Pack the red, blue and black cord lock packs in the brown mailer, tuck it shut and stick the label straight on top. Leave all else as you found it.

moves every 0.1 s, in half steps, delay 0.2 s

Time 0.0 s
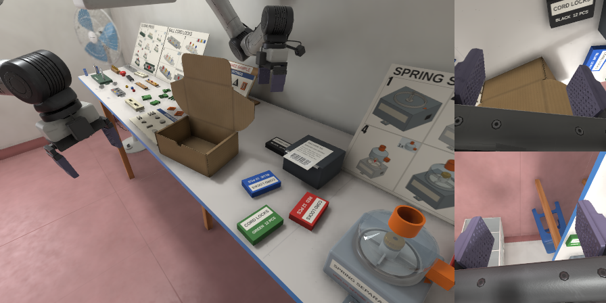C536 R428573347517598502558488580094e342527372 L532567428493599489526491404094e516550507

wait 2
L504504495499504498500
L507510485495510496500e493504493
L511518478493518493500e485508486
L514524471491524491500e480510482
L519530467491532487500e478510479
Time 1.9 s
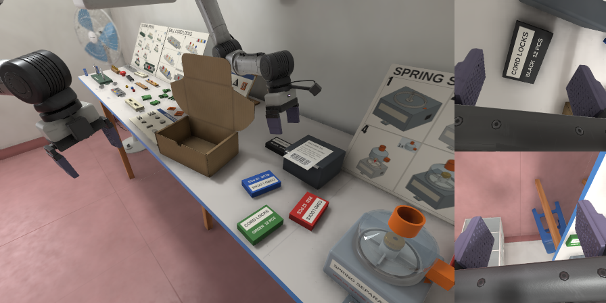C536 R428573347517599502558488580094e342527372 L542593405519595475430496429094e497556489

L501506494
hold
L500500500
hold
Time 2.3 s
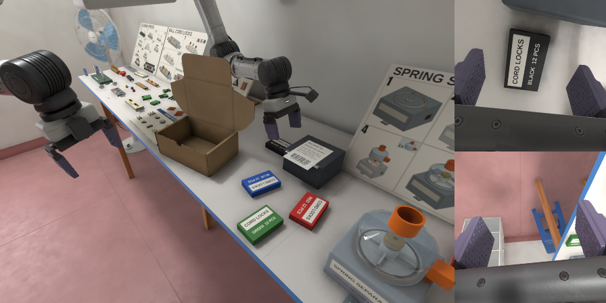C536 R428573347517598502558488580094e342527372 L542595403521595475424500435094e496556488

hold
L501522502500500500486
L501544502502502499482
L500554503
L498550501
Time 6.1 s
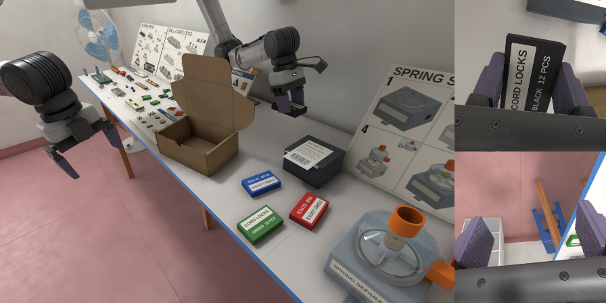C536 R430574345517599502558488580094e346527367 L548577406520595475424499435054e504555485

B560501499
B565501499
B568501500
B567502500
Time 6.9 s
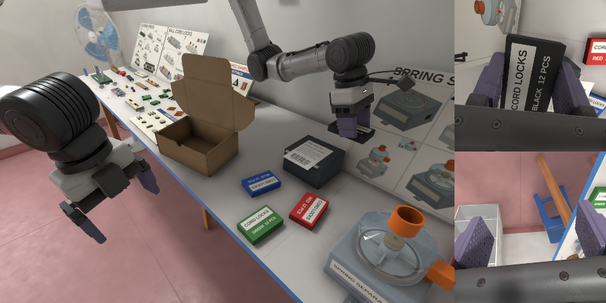C536 R463573306517598502558488580094e378527328 L581576366521595475424500435054e537555446

B528500500
B515500500
hold
hold
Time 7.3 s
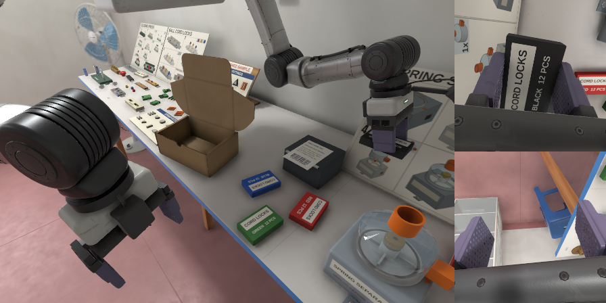C536 R472573293517598502558488580094e386527318 L590576354521595475424499435054e545555436

hold
hold
hold
hold
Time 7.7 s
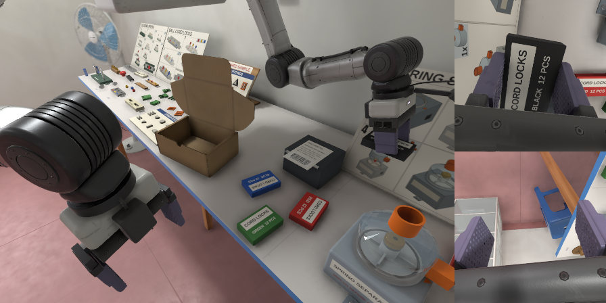C536 R472573294517599502558488580094e386527318 L590577355520595475424499435054e545555436

hold
hold
hold
R504500502502500499500
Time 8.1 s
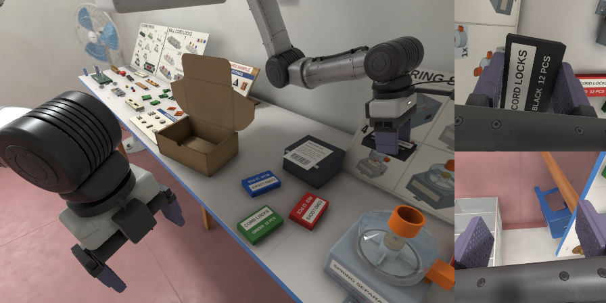C536 R472573294517598502558488580094e386527318 L590576354520595475424499435054e545555436

R511502509504504495500
R523502518509506489500e504506502
R535502529516510484500e505506504
R546498538521514478500e508508504
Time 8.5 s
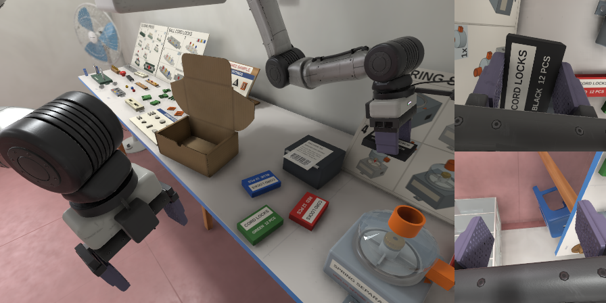C536 R474574296521598505560483578094e387528319 L590577354520595475424499435054e545555436

R558496547528520473500e510514508
R566490556536524467500e511518509
R575482562544528465500e512520511
R583472566550532463500e516520513
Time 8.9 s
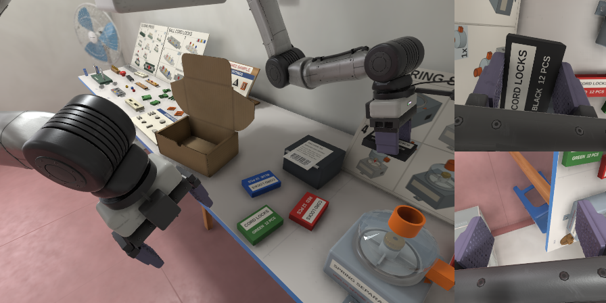C536 R485573305540590519564458564094e389530320 L590577354520595475424500435054e545555436

R586462567560538463500e518522515
R589450564570542463500e520524518
R588440556578546465500e521528519
R585432545586550466500e522528521
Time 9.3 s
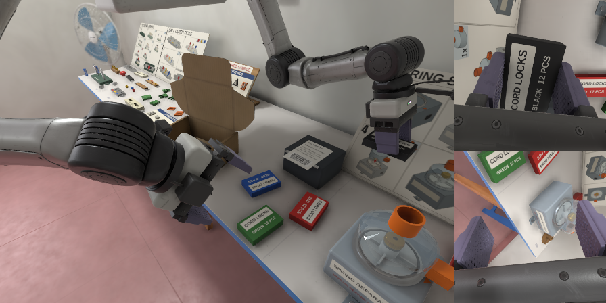C536 R503565318568564537560423523094e393535323 L590576354521595475424500435054e545555436

R579428532596552469500e522530524
R573426517603552472500e524530524
R566430500612552475500e527532528
R556444483618552480500e526530530
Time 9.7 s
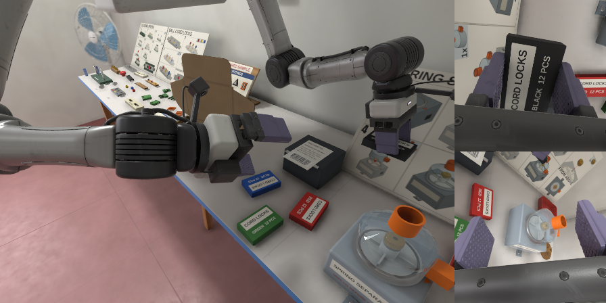C536 R520551326591521535537422449094e398541327 L590577354520595475424499435054e545555436

R547462469623550484500e529530534
R540482462628550488500
R532508458631548491500
R524534461630546497500
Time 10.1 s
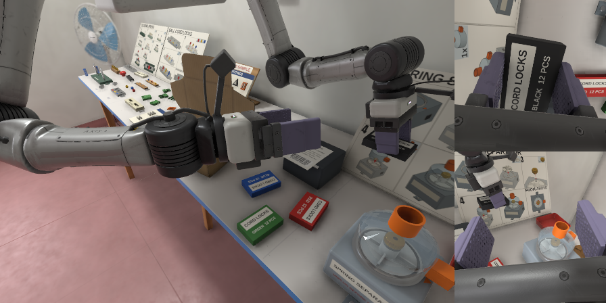C536 R530542320600491503502491400094e404546333 L590576354521595475424499435054e545555436

R516558471629544500500
R511576485627544504500e528526536
R506592505625544507500e528524536
R501602526620542511500e527520535
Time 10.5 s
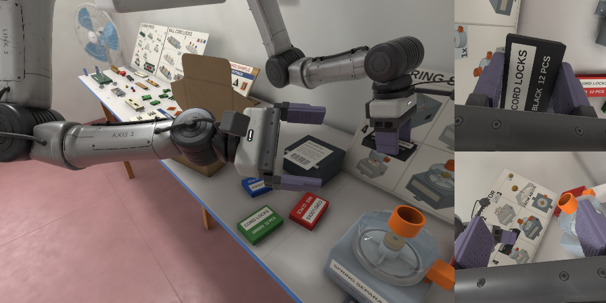C536 R534553314594506467474573437094e409552341 L590576354520595475424499435054e545555436

R496604547614538516500e527520535
R492600565607536520500e523518533
R488590580598532524500e523514530
R484580589590528527500e522512528
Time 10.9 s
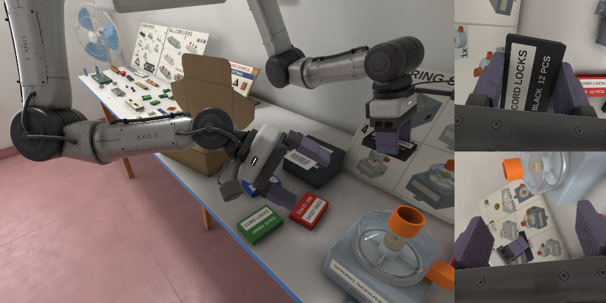C536 R534571321583541462459591510094e414555346 L590577354520595475424500435054e545555436

R481568594581526529500e520512528
R477556597572522530500e518510526
R476542595562518530500e516508523
R478530587557514529500e517506520
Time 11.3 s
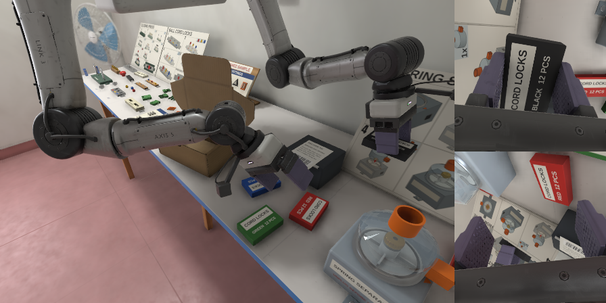C536 R529588342563576487453551572094e419559354 L590576354520595475424500435054e545555436

R478520577547510525500e514506517
R482512564538508522500e512504514
R484508553528506519500e511504512
R489506540520504515500e509502509
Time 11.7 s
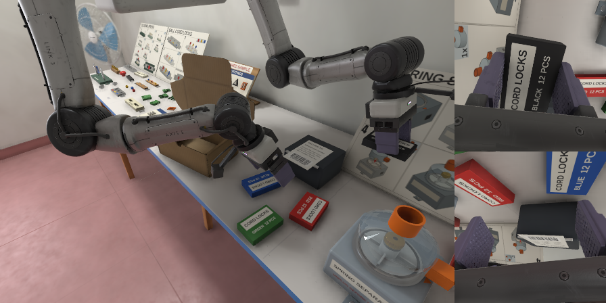C536 R525593359548587511454514588094e422560358 L590577354520595475424499435054e545555436

R491504526514502510500
R495500513509500506500
hold
R500500500500500500500
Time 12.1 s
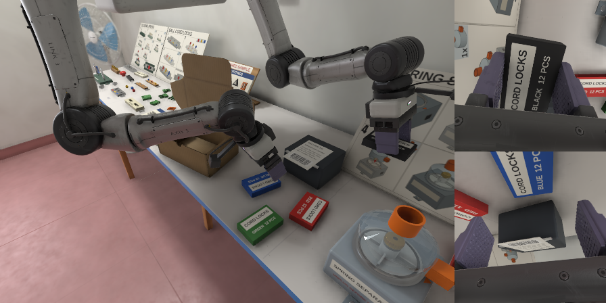C536 R523594365541589520455500590094e423560360 L590576354520595475424499435054e545555436

hold
hold
R500522500500500500486
R500544500500500500482
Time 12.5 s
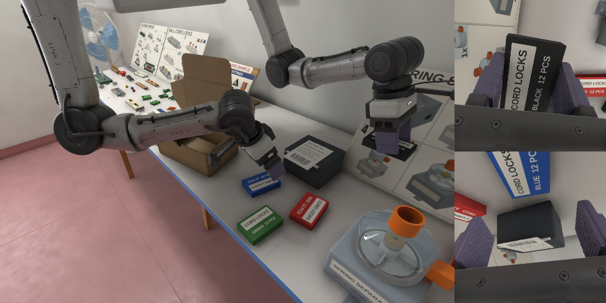C536 R523594365541589520455500590094e423560360 L590576354520595475424499435054e545555436

R500554500
R500550500
R500546500
R500540500e501500502
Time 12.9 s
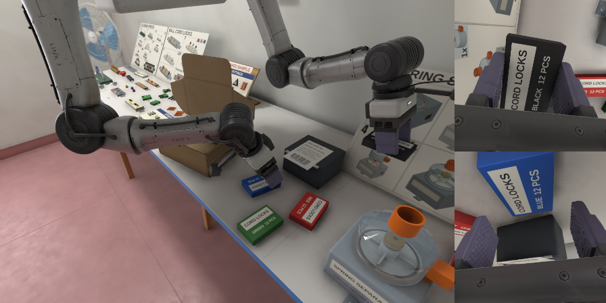C536 R523604365541589520455500589076e423561362 L590576354520595475424500435054e545555436

R500524500
hold
hold
R500500500500500500466
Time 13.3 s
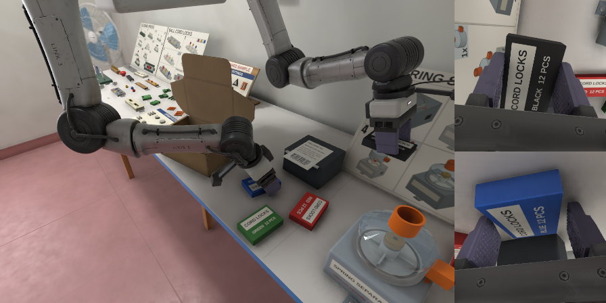C536 R523609365541589520455500590076e423561362 L590576354520595475424499435054e545555436

R500500500
hold
hold
hold
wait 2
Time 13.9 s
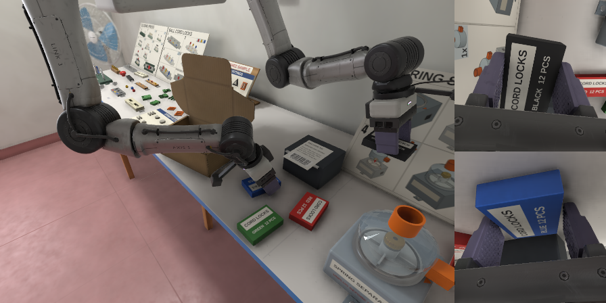C536 R523609365541589520455500590064e423561362 L590576354520595475424499435054e545555436

hold
hold
hold
R500476503
R496452505499494498500
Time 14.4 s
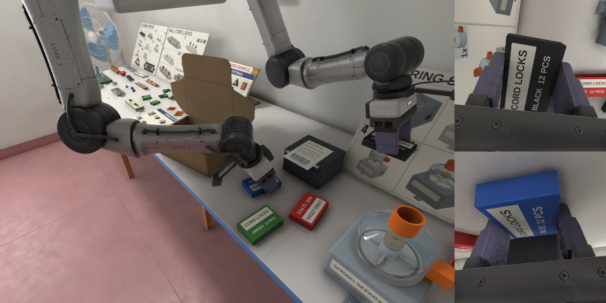C536 R523609365541589520455500590054e423561362 L590576354520595475424499435054e545555436

R486442515491472494500
R474448526484450492500e479488456
R467456533481438491500e479484449
R466462536483436490500e480482451
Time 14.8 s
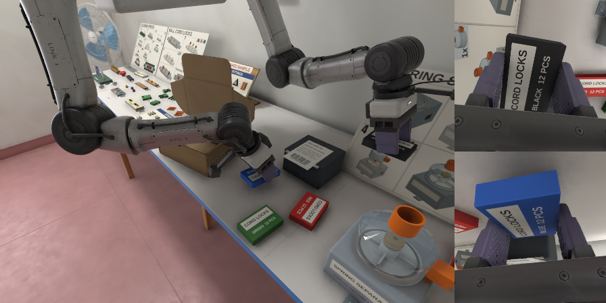C536 R520599368540589522440507580054e420560357 L590576354520595475424499435054e545555436

R466464536485434489500
R464466535485434489500
R460468533487434492500
R455468534489434498500
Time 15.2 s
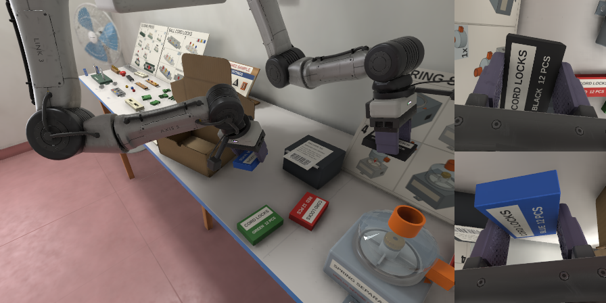C536 R513591375535589529412521543054e416556348 L590576354520595475424499435054e545555436

R450470530496434508500
R445474529500434517500e523474452
R434482532501436522500e526478460
R426488540499436523500
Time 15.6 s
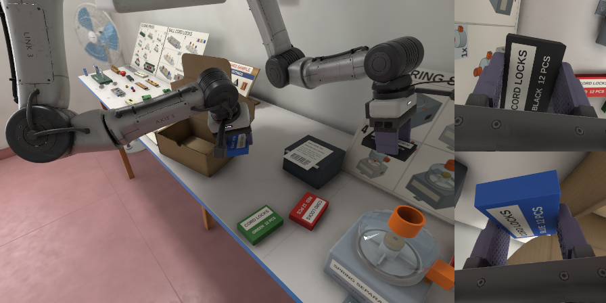C536 R502585382516591537402518497054e418552339 L590576354521595475424500435054e545555436

R415496553499434520500
R412500562499432516500
R410502566499434516500
R412502567500436514500e520504508
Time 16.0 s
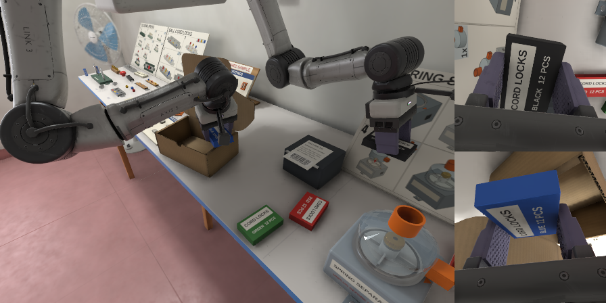C536 R486584392486592536412506452054e421550335 L590576354520595475424499435054e545555436

R424502558504444512500e530494494
R439502545504454509500e531492493
R466500524502474506500e520496498
R488500511e508500501
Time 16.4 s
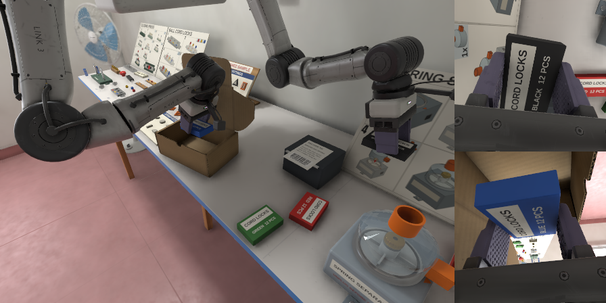C536 R470584404466590528438500422054e426549335 L590576354521595475424500435054e545555436

R500500503501500502500
hold
hold
R501522502
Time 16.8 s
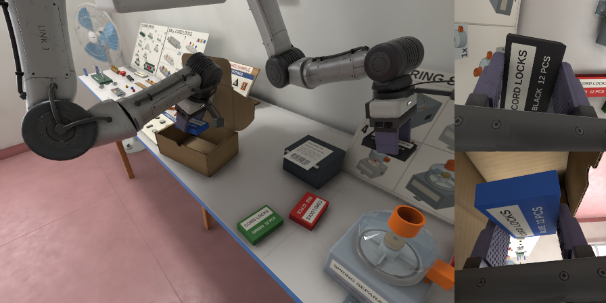C536 R468584405463589527441500419054e427549335 L590576354520595475424499435054e545555436

R503546500
R503566500
R502576499
R500574500
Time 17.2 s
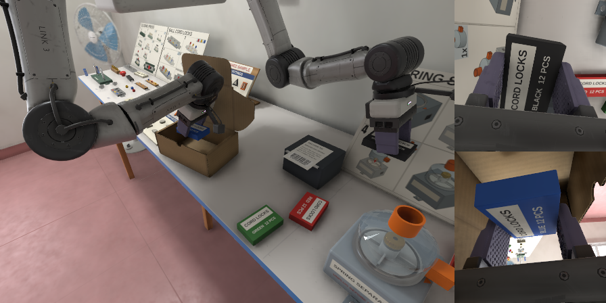C536 R469592405463589527441500419054e426550337 L590576354520595475424499435054e545555436

R500562500
R500548500
R502536499499500498516
R502520499
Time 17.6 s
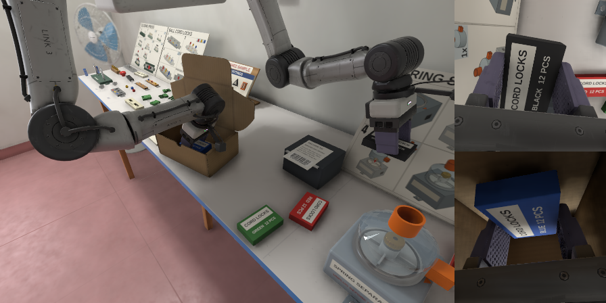C536 R468606405463589527441500419054e424552340 L590576354520595475424499435054e545555436

R500506500500500500500
R500500500
hold
hold
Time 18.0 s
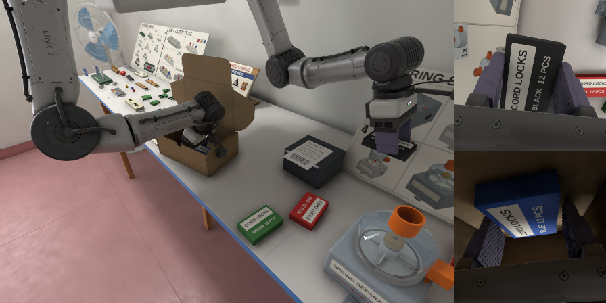C536 R469608405463589527441500419070e424552340 L590576354520595475424499435054e545555436

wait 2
R500470500
R500440500e505490482
R503414498e510486476
R510408490499504498500
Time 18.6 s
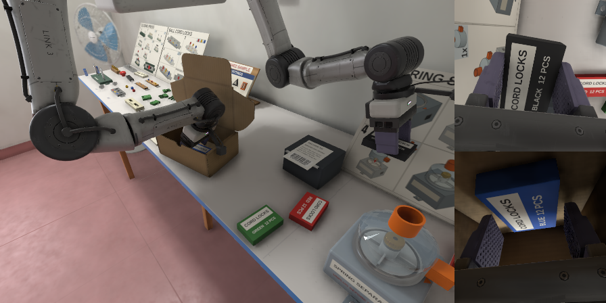C536 R469602405464589527441500419070e425552339 L590577354520595475424499435054e545555436

R537424466495520493500
R570452439491538487500
R591474421491548484500
R599486415494552485503
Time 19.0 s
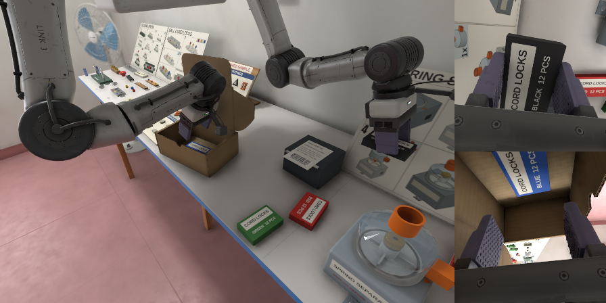C536 R476587399472592528430501428070e426548334 L590577354520595475424499435054e545555436

R602498416497558485500e502486479
R602508416500562486500
R601520417503564490500
R600528420507566493500
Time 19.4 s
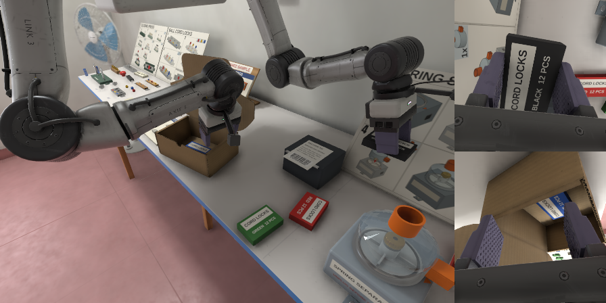C536 R497586382494594533408508461073e427546330 L590577354521595475424499435054e545555436

R601528422509566496500
R603524420510566498500
R605518419513566501500
R605514419514564502503e559496515
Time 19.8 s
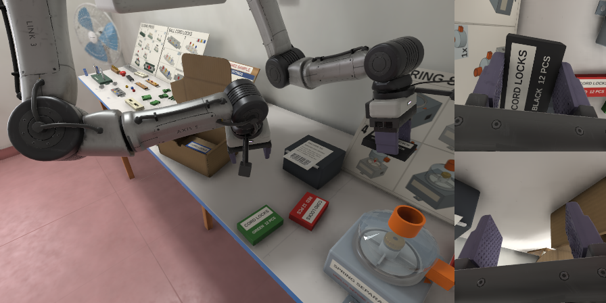C536 R515590367511592537401511501073e429547332 L590576354521595475424500435054e545555436

R604510422515562504500e567490512
R601508424515560504500e572488513
R586506435515552504500
R566504448514540502500
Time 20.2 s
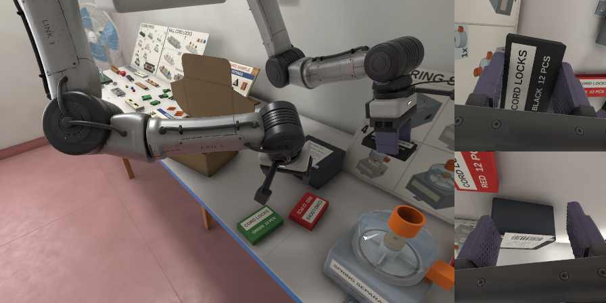C536 R539593349527588538413505550076e445546336 L590577354521595475424500435054e545555436

R538504471508524501500
hold
hold
hold
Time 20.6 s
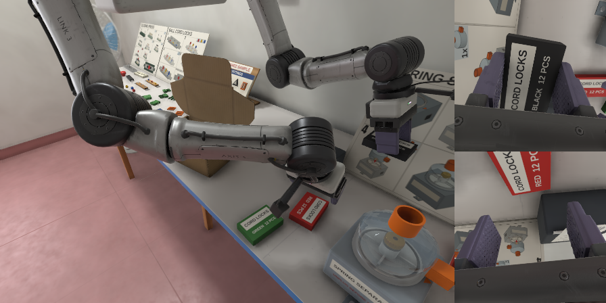C536 R548594342533586539424500565076e453544337 L590576354521595475424500435054e545555436

hold
hold
R500522500
R498544501
R497554502
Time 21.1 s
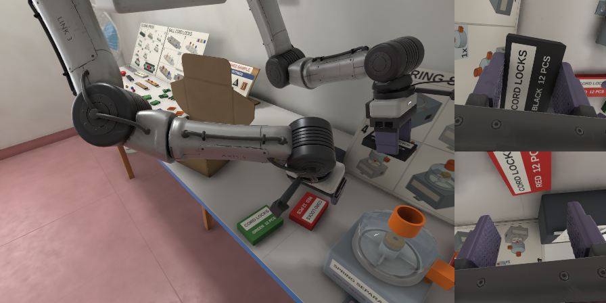C536 R548594342533586538424500565076e453544338 L590576354520595475424499435054e545555436

R500550503
R500546500
R500540500
R498524501
